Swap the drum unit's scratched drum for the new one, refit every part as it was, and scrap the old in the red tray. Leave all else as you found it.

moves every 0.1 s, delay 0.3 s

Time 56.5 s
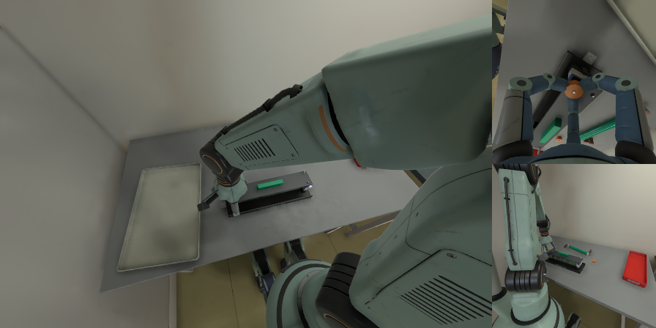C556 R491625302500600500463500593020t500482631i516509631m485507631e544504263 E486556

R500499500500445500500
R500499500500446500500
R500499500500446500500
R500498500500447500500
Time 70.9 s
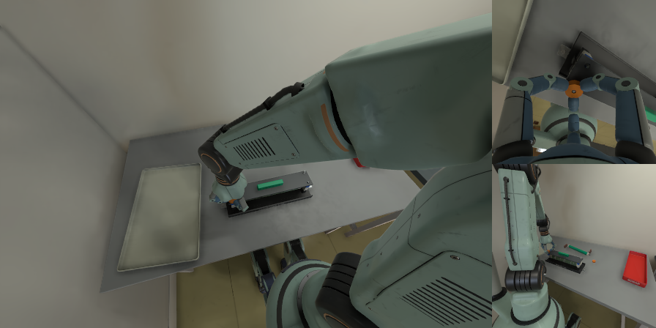C556 R491624302500600500594500533021t500482632i515510632m483509631e545504263 E486556

R500499500500446500500i485490487
R500499500500446500500t500511493i485490488m516492489
R500499500500446500500
R500499501500446500500m516493489
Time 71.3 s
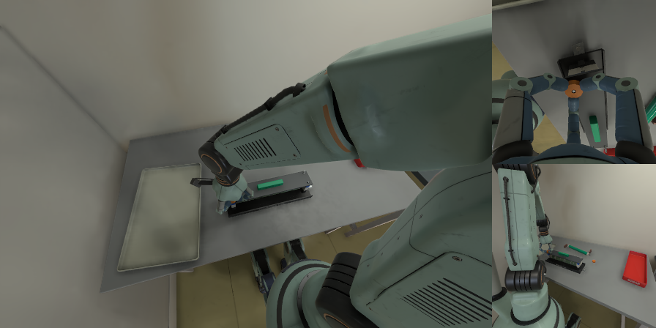C556 R491624302500600500542500591021t500482632i515509632m483509631e544504263 E486556

R500499501500446500500t500510493
R500499501500446501500i486490488
R500498501500446501500
R500498501501446500500
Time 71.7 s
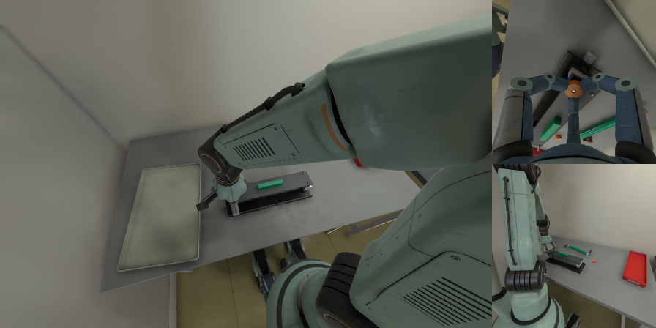C556 R491624302500600500463500593021t500482632i515509632m483509631e544504263 E486556

R500498500501446500500
R500498500500447500500
R500498501500446500500
R500498501500446500500
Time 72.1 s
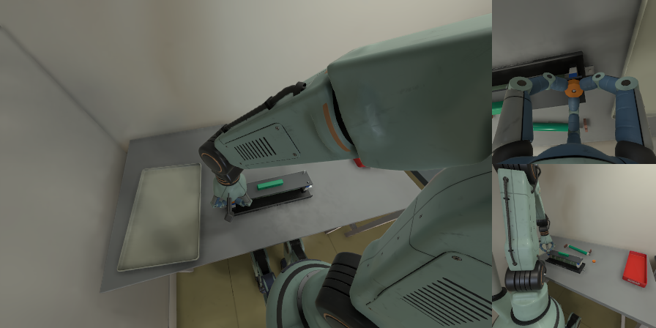C556 R491624302500600500407500536021t500482632i516508632m484509631e545504262 E486556

R500498500501446501500
R500498500501447501500
R500498500500446500500m514492490
R500498501500446500500
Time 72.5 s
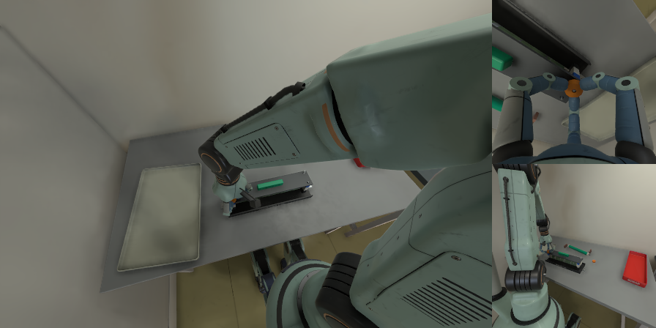C556 R491624302500600500410500457021t500482632i516508632m484510631e544504263 E486556

R500498501500447500500
R500498500501447500500
R499498500501446500500
R500498501500447500500
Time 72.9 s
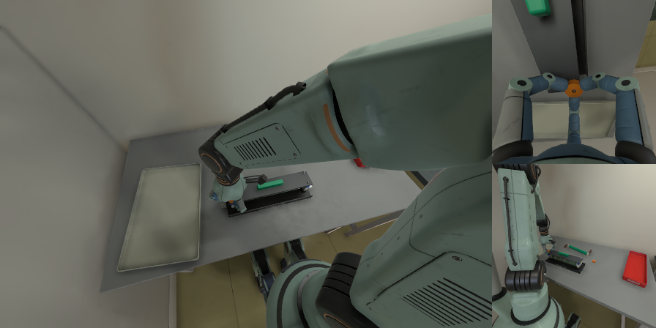C556 R492624302500600500469500405021t500482632i516509632m484510631e545504262 E486556

R500498501500450500500
R499498500500469500500
hold
hold
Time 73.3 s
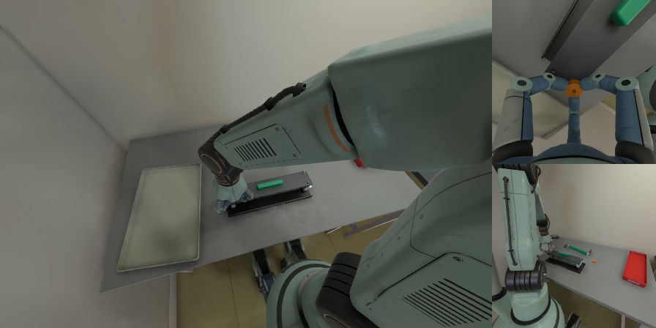C556 R491624302500600500547500412021t500482632i516509632m484509631e545504262 E486556

hold
Rt500505497i492495495m507496496
Rt500501500i499500500m501500500
R500498500500502500500t500498500i502501500m498501500
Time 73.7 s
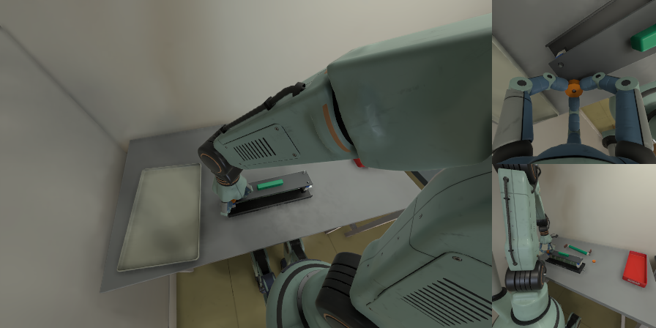C556 R491624302500600500570500428021t500482632i516509632m484510631e545504262 E486556

R500498500500507500500t500495500i504502500m497502500
R500499500500525500500t500496499
R500500500500544500500
R500501500500553500500t500499500i501501500
R500501500500555500500m499500500
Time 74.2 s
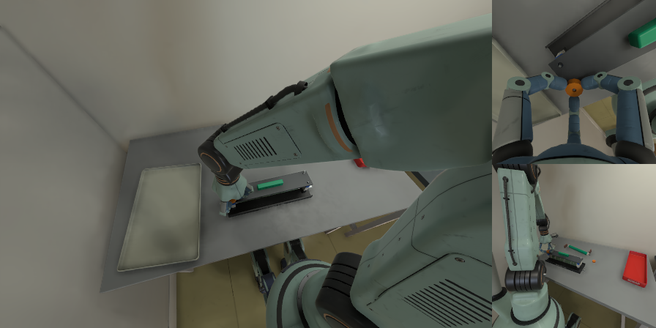C556 R491623302500600500562500422027t500479632i519510632m481511632e545504262 E486556

R500500500499555500500t500499501
R500500500499555500500
R500500500500556500500
R500501500500554500500
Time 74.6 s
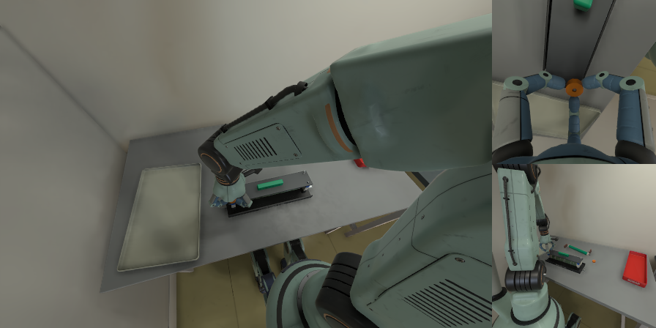C556 R491623302500600500489500401030t500477632i520511633m480512632e545504262 E486556

R500500500500555500500
R500500500499555500500
R500500500499554500500
R500501500500555500500
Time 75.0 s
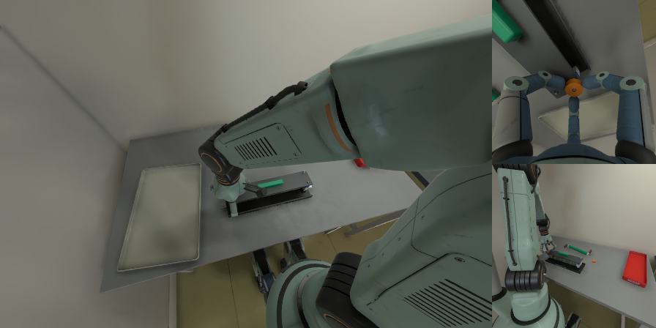C556 R491623302500600500418500442031t500476633i520511633m480511632e545504262 E486556

R500500500500556500500
R500500500500556500500
R500500500499555500500
R500501500499555500500
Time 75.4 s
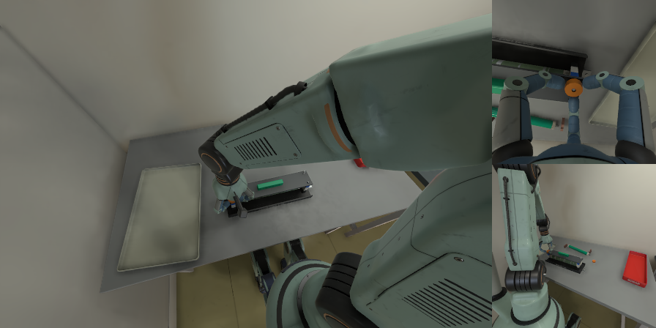C556 R491624302500600500402500522031t500476633i520511633m480511632e545504262 E486556

R500500500500555500500
R500500500500556500500
R500500500500556500500
R500500500499555500500
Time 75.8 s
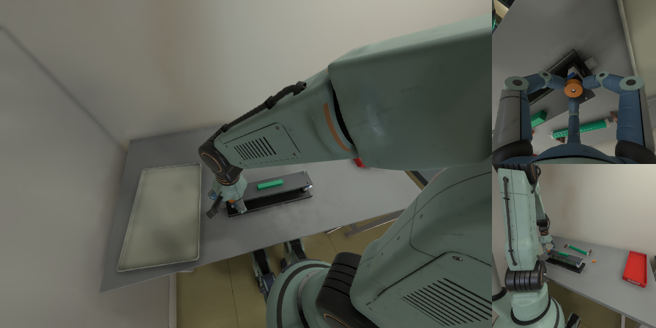C556 R491624302500600500450500587031t500476633i520511633m480511632e545504262 E486556

R500500500499554500500
R500500500500556500500
R500501500500556500500
R500501500500555500500
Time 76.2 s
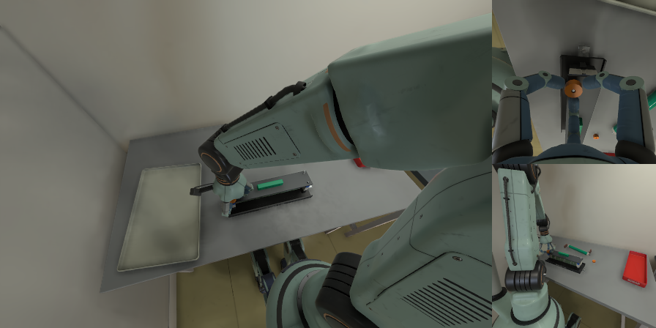C556 R491624302500600500530500595031t500476633i520511633m480511632e545504262 E486556

R500500500500555500500
R500500500500556500500
R500500500500556500500
R500500500499552500500
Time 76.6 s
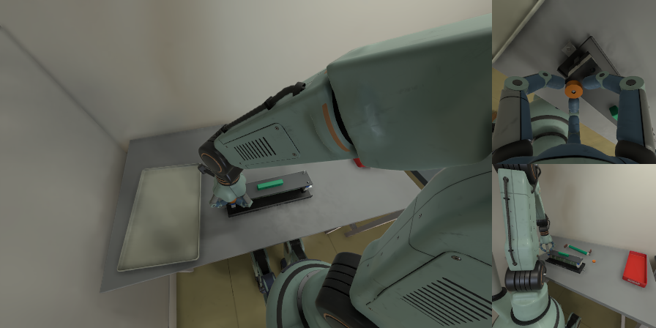C556 R491624302500600500591500542031t500476633i520511633m480511632e545504262 E486556

R500500500499533500500
hold
hold
hold
